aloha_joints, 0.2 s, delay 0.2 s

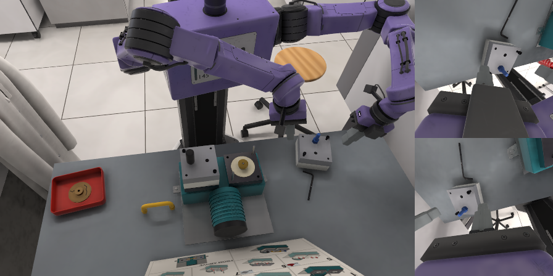R joints 134 -3 63 106 -44 -50 -49, 359 141 118, 13 26 -96, -43 -86 -29, 0. L joints 114 77 67 113 -35 -103 41, 422 299 107, -14 -28 -95, -40 -86 31, 0. Torso joints 653. Base. Camera 770 -243 807, -56 17 -81, 30 95 -1
[1.982, 1.345, 1.170, 1.968, -0.609, -1.802, 0.711, 0.00, 2.338, -0.052, 1.107, 1.849, -0.766, -0.866, -0.861, 0.00, 0.653, 0.000, 0.000, 0.000]

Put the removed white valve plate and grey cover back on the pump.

[1.981, 1.344, 1.169, 1.968, -0.611, -1.802, 0.711, 0.00, 2.327, -0.106, 1.100, 1.822, -0.797, -0.822, -0.840, 0.00, 0.653, 0.000, 0.000, 0.000]
